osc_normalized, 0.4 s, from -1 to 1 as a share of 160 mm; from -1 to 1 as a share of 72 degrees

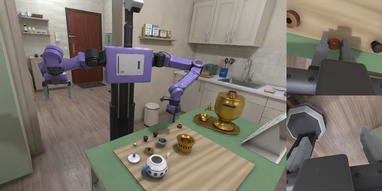R 320 -431 283, 0 0 -100, 0 -100 0, 94. L 390 225 92, 1 0 -100, 40 -92 0, 25. Base. Camera 1149 -284 578, -88 34 -34, 34 94 6

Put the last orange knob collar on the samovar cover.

[0.000, 0.000, 0.000, 0.000, 0.000, 0.000, -1.00, -0.009, 0.505, 0.311, -0.004, 0.001, -0.121, 0.78, 0.000, 0.000, 0.000]
